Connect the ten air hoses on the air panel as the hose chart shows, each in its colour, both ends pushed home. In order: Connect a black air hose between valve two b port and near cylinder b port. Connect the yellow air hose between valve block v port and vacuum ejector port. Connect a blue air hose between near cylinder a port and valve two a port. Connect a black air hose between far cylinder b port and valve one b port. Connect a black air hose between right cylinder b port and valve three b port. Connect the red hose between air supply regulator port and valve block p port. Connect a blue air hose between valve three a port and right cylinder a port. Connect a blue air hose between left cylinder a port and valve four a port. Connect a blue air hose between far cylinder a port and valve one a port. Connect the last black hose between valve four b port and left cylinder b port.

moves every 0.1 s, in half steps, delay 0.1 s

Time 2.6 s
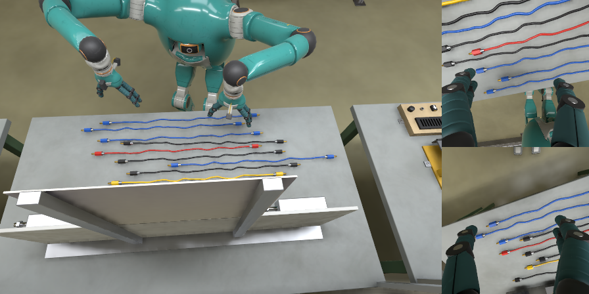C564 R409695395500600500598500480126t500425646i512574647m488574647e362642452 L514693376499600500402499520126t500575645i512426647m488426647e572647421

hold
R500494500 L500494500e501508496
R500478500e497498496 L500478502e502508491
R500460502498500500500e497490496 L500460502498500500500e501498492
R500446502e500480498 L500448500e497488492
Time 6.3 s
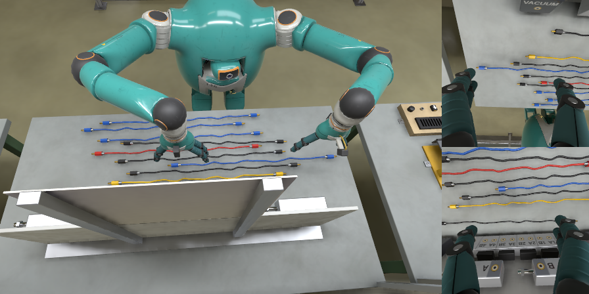C564 R476673326500600500600500508126t500425646i512574647m488574647e416629369 L582672336499600500400499492126t500575645i512426647m488426647e622640393

hold
hold
hold
hold
hold
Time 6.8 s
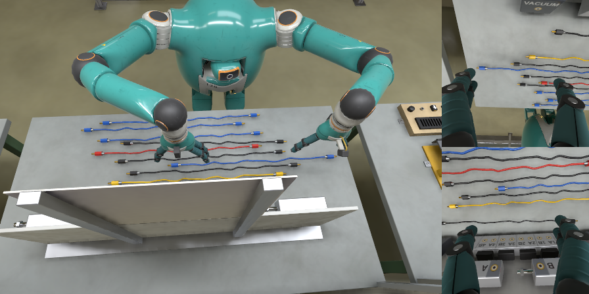C564 R476673326500600500600500508126t500425646i512574647m488574647e417629369 L582672336499600500400499492126t500575645i512426647m488426647e622640393

R502502502500498498500
R507502503501496496500
R515506505502494491500
R524508510503490485500e494504501
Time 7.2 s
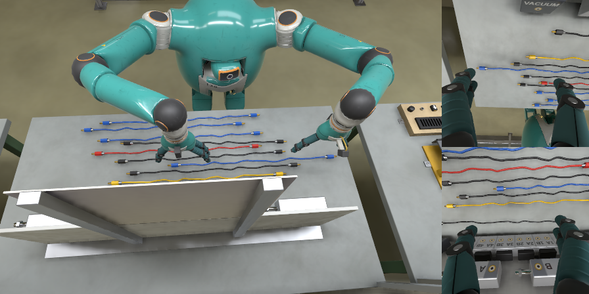C564 R477673326502600501599498510126t500425646i512574647m488574647e416630369 L582672336499600500400499492126t500575645i512426647m488426647e622640393

R529510513505486481500e491502504
R535508516505484475500e487506505
R542508519507482470500e487506505
R549504521506480466500e486512503
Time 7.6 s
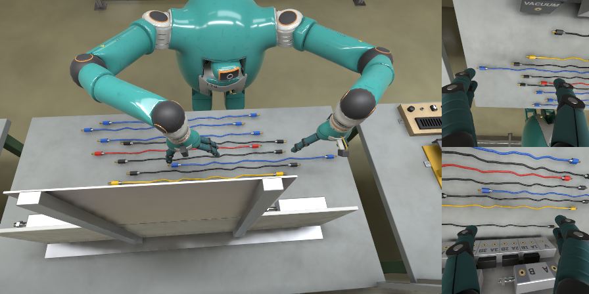C564 R485676330518598506596481520126t500425646i512574647m488574647e415631369 L582672336499600500400499492126t500575645i512426647m488426647e622640393

R553498525505480460500e483510505
R556496528506482456500e481512506
R560486528503484453500e477514508
R562480525503486449500e481516506
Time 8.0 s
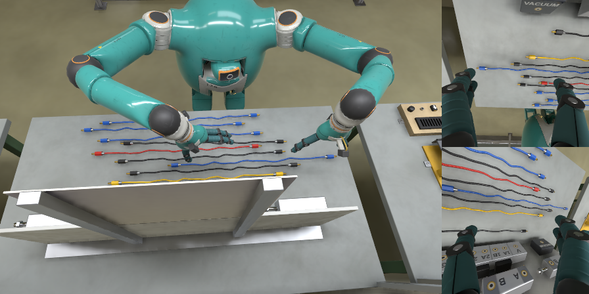C564 R497675335545588514582453532126t500425646i512574647m488574647e411633370 L582672336499600500400499492126t500575645i512426647m488426647e622640393

R559468522502490445500e477516508
R556462516500494443500e476514511
R550454507497500442500e472516513
R542448498497508442500e474516513
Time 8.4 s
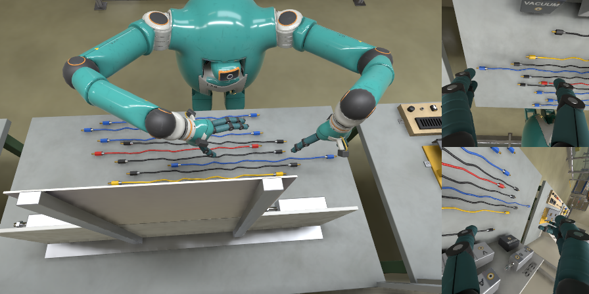C564 R511667340575563518555424536126t500425646i512574647m488574647e406636372 L582672336499600500400499492126t500575645i512426647m488426647e622640393

R532448486496516444500e474518513
R521446472494524448500e470520516
R506450458495532452500e472518515
R494454446496538458500e473514517
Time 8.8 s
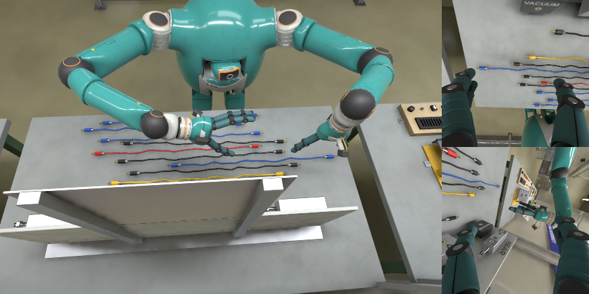C564 R518655335596529504526409533126t500425646i512574647m488574647e401639375 L582672336499600500400499492126t500575645i512426647m488426647e622640393

R482456436495544464500e473510519
R469456432493550471500e477506519
R461456434492552479500e477506519
R454458439492554487500e479504518
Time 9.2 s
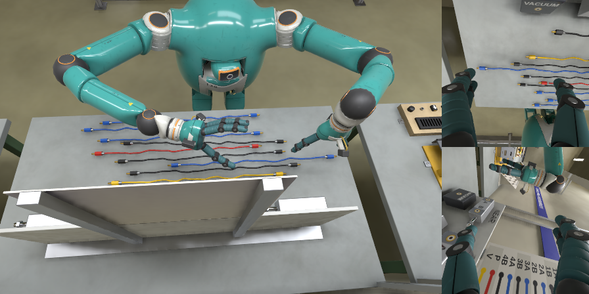C564 R513644320595505469514406531126t500425646i512574647m488574647e395641379 L582672336499600500400499492126t500575645i512426647m488426647e622640393

R447464447493552495500e481498518
R441476456497550507500e485494517
R439492469503546516500e485494517
R440512483509542525500e485494517
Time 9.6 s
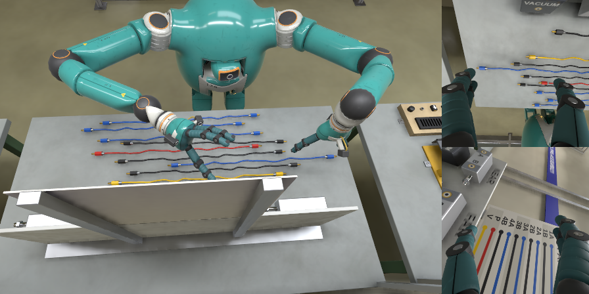C564 R501638309577503436526407527126t500425646i512574647m488574647e391641383 L582672336499600500400499492126t500575645i512426647m488426647e622640393

R440532497514536532500e485494517
R441540513517528539500e487492517
R444552527521520545500e487492517
R446556540523512549500e487492517
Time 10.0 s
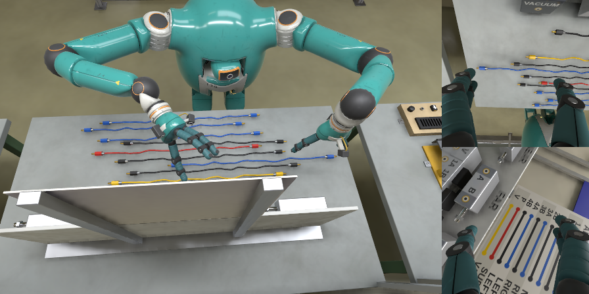C564 R487646309555528422554416508126t500425646i512574647m488574647e388639387 L582672336499600500400499492126t500575645i512426647m488426647e622640393

R449558552525506548500e492492514
R450560560528500550500e488494514
R449556566528496550500e494492511
R445550567527494546500e491492516
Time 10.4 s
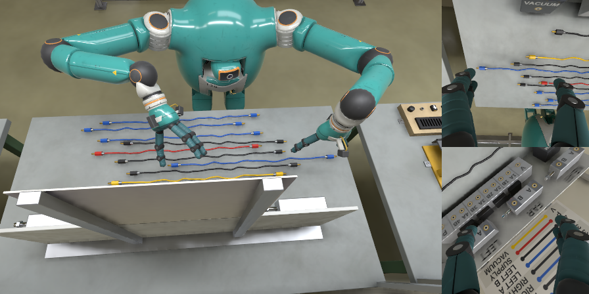C564 R475659321537560429581442493126t500425646i512574647m488574647e385638390 L582672336499600500400499492126t500575645i512426647m488426647e622640393

R441548566528492544500e489496516
R436540563528492540500e487496519
R435536557527494536500e487500519
R436528550526496532500e489500516
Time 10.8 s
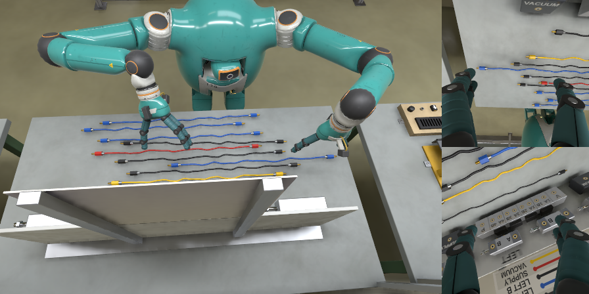C564 R461669336519581445595472490126t500425646i512574647m488574647e382637395 L582672336499600500400499492126t500575645i512426647m488426647e622640393

R439520544523498526500e489498518
R444516537520500523500e489498518
R453514531518500519500e490500514
R462510525515500514500e496498511
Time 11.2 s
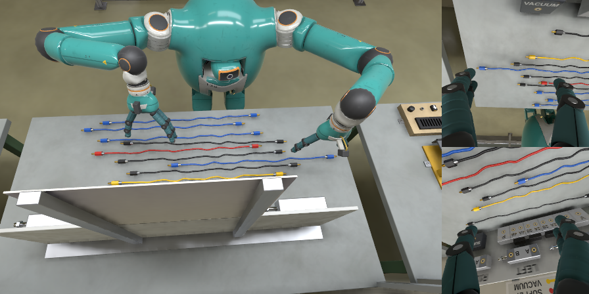C564 R448674346503591459599492489126t500425646i512574647m488574647e380636399 L582672336499600500400499492126t500575645i512426647m488426647e622640393

R471504520510500510500e494498511
R482506513507500507500
R491504508
R498498500500500502500
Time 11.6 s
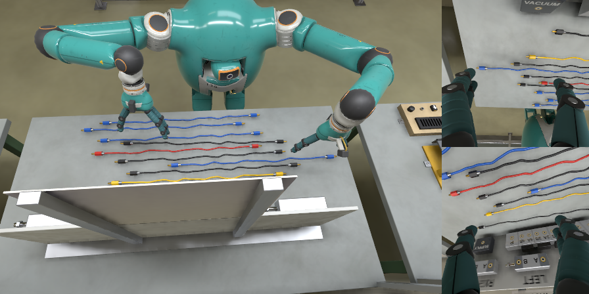C564 R442675350497594466599499490126t500425646i512574647m488574647e378636402 L582672336499600500400499492126t500575645i512426647m488426647e622640393

hold
hold
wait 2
L496502501500500502500
L492502501501502504500
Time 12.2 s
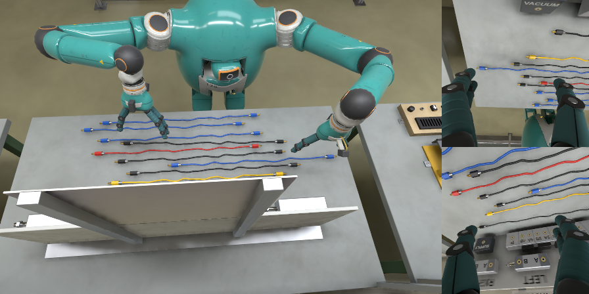C564 R442675350496594466599500490126t500425646i512574647m488574647e378636402 L582672336499600500400499492126t500575645i512426647m488426647e622640393

L486504503501502508500
L479506506502502512500e503498504
L471506509503504514500e503496504
L465506510503504518500e503494504
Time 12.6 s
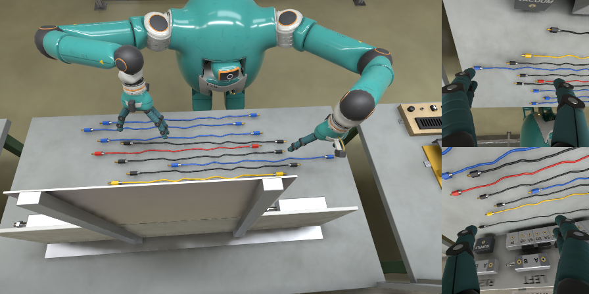C564 R442675350496594466599500489126t500425646i512574647m488574647e378636402 L579673337494600501400494494126t500575645i512426647m488426647e623640393

L460508514506504521500e505500505
R500498500 L454504515507502525500e505496507
L450504517507502529500e508496511
L445500520508500533500e508498509
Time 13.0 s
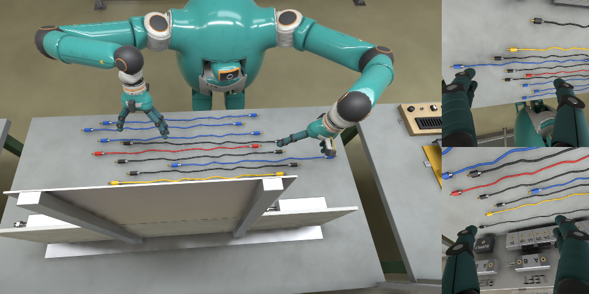C564 R442675350496594466599500490126t500425646i512574647m488574647e378636402 L570674339479598505402479496126t500575645i512426647m488426647e623639394

L439496521511498537500e508500509
L437490522513496538500e508496511
L435482522514494540500e508496511
L433478523516490544500e508500509
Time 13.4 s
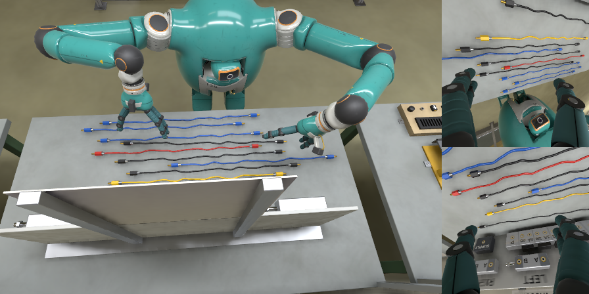C564 R442675350496594466599500489126t500425646i512574647m488574647e378636402 L556673344454588511411455492126t500575645i512426647m488426647e625638396

L436470518521486545500e511498514
L439464513523480547500e511498514
L444458504525476548500e511498514
L450452495527472548500e511498514
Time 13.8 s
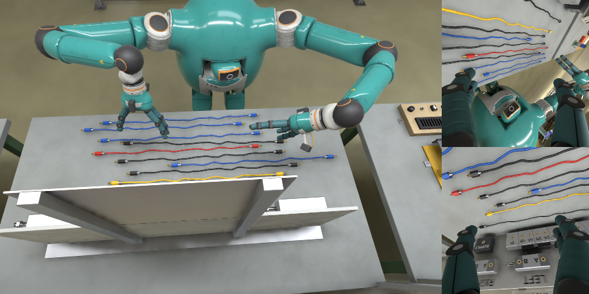C564 R442675350496594466599500489126t500425646i512574647m488574647e378636402 L541666348426566516432430475126t500575645i512426647m488426647e627638399

L459452485529468547500e511500514
L471450473533462545500e511500514
L482454459537458544500e511498516
L496462446541454543500e511498516
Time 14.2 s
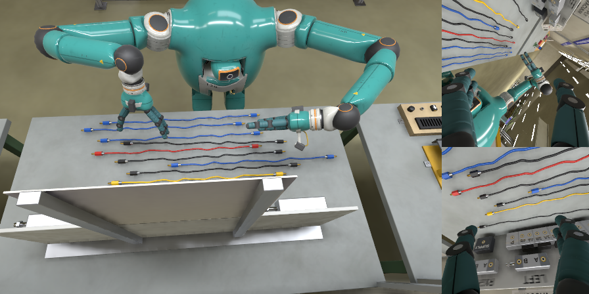C564 R442675350496594466599500490126t500425646i512574647m488574647e378636402 L531655345406533506469421447126t500575645i512426647m488426647e629637402

L511470437544450539500e514498522
L523490429549446536500e514502520
L535502424553444533500e512500518
L545518423556442528500e509498515
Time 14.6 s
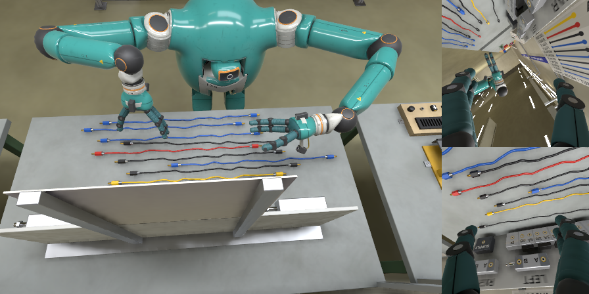C564 R442675350496594466599500490126t500425646i512574647m488574647e378636402 L533648330403507476516442420126t500575645i512426647m488426647e631637405

L545524427557442524500e506494513
L535524439557444520500e503494508
L522514455552450517500
L509514474549458513500
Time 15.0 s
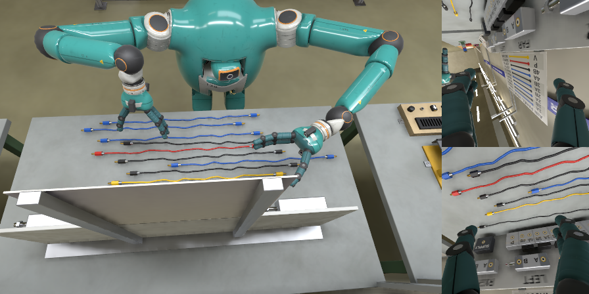C564 R442675350496594466599500489126t500425646i512574647m488574647e378636402 L543652314421508440559484421126t500575645i512426647m488426647e633636408

L504510487545462510500
L502514498544464508500e495492495
L504520509546466506500e495494493
L504528520545468502500e492492491
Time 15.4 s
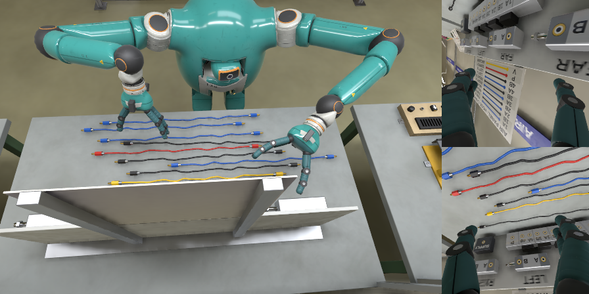C564 R442675350496594466599500489126t500425646i512574647m488574647e378636402 L545656310440526425580516442126t500575645i512426647m488426647e631634407

L504530530543470500500e492490491
L507532539542472498500e493490493
L511532547542474494500e493494493
L512530553539476493500
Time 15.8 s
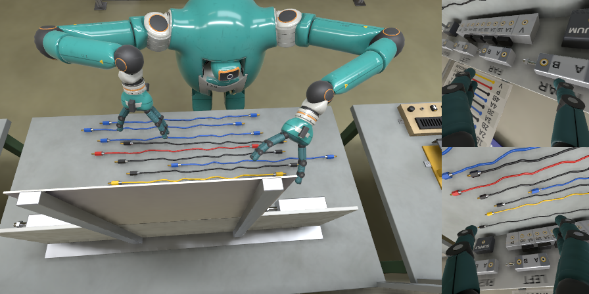C564 R442675350496594466599500489126t500425646i512574647m488574647e378636402 L546663316457551425590532469126t500575645i512426647m488426647e630632406

L513530559537478491500
L515526560534480488500e493492493
L518524562532480486500e493494493
L520522561530482486500e491492494
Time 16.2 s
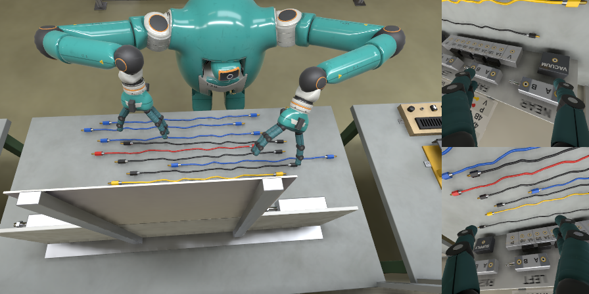C564 R442675350496594466599500489126t500425646i512574647m488574647e378636402 L549670329473572436595531494126t500575645i512426647m488426647e629630405

L520516561528484485500e495494495
L521512557525486483500e495496493
L520508553521488484500e495494495
L519506549518490487500e496492499
